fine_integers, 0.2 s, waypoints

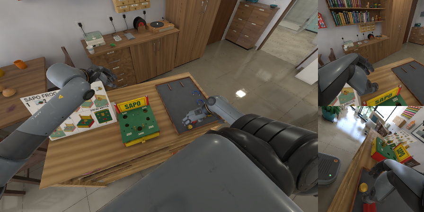R 279 -400 933, 1 0 -100, 48 88 0, 58, tips 17 9 124, 27 84 124, 6 84 125, -13 40 67. L 599 -88 1203, -8 -52 -85, -96 26 -6, 35, tips 17 -21 123, 26 -72 125, 6 -73 124, -15 -73 121. Base. Head -33 54. Camera 111 -40 1597, 49 -32 -81, -55 -84 0
27850,-39991,93337,7698,30331,-20,5826,1705,928,12364,2693,8380,12444,560,8428,12458,-1310,4026,6709,59926,-8809,120347,16169,-21498,5333,3478,1731,-2127,12309,2585,-7246,12484,560,-7263,12427,-1487,-7257,12102,0,0,0,-5793,9454

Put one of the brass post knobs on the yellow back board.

27798,-40096,92523,7572,30393,-148,4962,1705,1428,12364,2593,7880,12444,560,7929,12458,-1311,4029,6740,59926,-8821,120350,16168,-21499,5332,3484,1740,-2111,12311,2595,-7201,12479,560,-7303,12426,-1492,-7234,12118,-1,0,-4,-5780,9449
